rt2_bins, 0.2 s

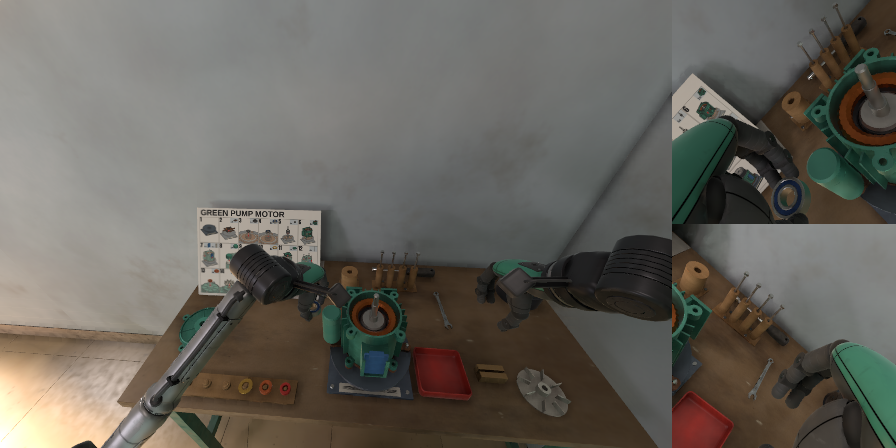R 400 -238 318, 1 -1 -100, 99 13 0, 39, tips 15 20 124, 24 74 126, 6 73 125, -10 40 66, -21 39 59. L 413 93 263, 1 -1 -100, -98 22 -1, 28, tips 15 -25 124, 24 -67 125, 6 -68 125, -10 -43 56, -22 -41 51. Base. Camera 98 10 690, 82 9 -57, 11 -99 0

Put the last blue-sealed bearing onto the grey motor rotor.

0 128 128 128 128 128 128 152 128 128 128 128 128 128 128 128 128 128 128 128 128 128 128 136 101 154 126 128 141 222 128 128 128 128 128 128 128 128 128 128 128 128 128 128 128 128 128 128
